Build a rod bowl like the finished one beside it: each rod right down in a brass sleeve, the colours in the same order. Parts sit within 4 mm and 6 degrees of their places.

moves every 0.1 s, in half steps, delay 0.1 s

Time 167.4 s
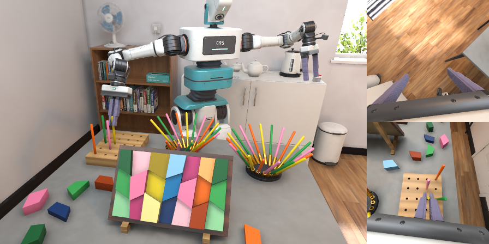C523 R423618507488590459404501529009e411559607 L679582592518597481427500431128e670540676

R500470500
R500450500e499498494
R503434497502500500500e498496483
R519432480509500496500e494484447
R539440462517500489500e494470408
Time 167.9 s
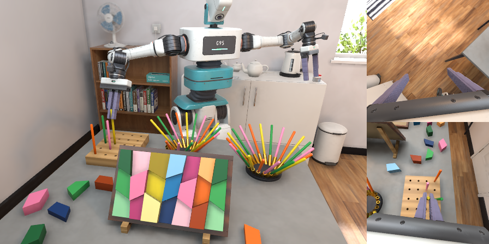C523 R424606507489591460404501529009e410557602 L679582592518597481427500431128e670540676

R558454445522502486500
R569468438524500485500
R574484435526500483500
R577498431524500483500
R579510432524500483500
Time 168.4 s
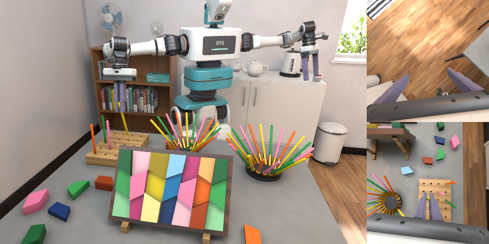C523 R441596491502598482405507530009e415542570 L679582592518597481427500431128e670540676

R581518434524500483500
R580526438524500483500
R577536442524500483500
R575546449522500483500
R571552457520502486500
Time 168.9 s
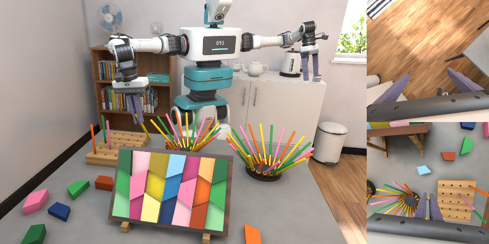C523 R463604475518598507407515532009e436536541 L679582592518597481427500431128e670540676

R555548474514502491500
R535538490510500494500
R515522499
hold
hold
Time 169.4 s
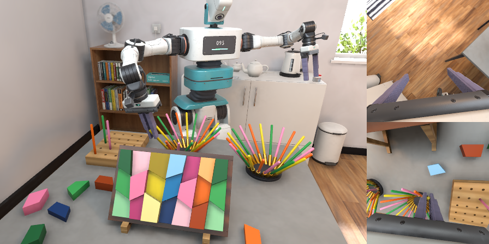C523 R474614470525595517408518534009e448540533 L679582592518597481427500431128e670540676

hold
hold
hold
R506514510
R512528519e481500512 Le500502500
R512528519e483500511
